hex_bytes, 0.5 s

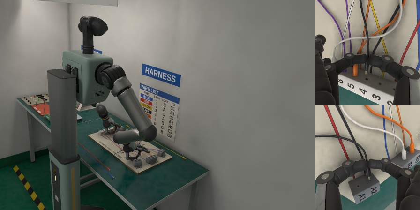R -65 947 1489, 44 88 17, 81 -47 36, 0, tips 0 -10 129, 23 92 137, 0 8 131, -23 93 136. L -278 945 1834, 42 90 14, -65 40 -65, 0, tips 0 10 128, 23 -78 145, 0 -7 131, -23 -78 145. Base. Camera 977, 3 34 94, 100 -9 0

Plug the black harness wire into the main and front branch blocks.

7DB8107EA8129CA81BFFF8008008008008008008008008008008008007DC8247C07F86CF842FFF800800800800800800800800800800800800800800800
